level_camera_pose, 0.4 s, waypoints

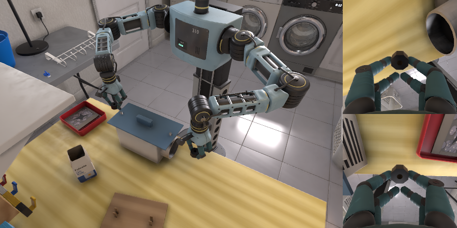R -263 658 764, 4 100 6, -88 1 48, 27, tips 19 -22 131, 19 22 131, -19 9 127, -19 -8 127. L 100 666 492, 7 100 4, -52 0 85, 27, tips 19 21 131, 19 -22 131, -19 -9 127, -19 9 127. Base. Camera 756, -1 69 72, 100 1 0
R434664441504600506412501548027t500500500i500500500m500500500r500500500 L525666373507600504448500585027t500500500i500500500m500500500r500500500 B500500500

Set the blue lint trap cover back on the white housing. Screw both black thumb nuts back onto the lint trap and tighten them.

R434646434498600504409500459012t500508498i500486496m500501500 L518648379505600506426500568013t500491498i500514496
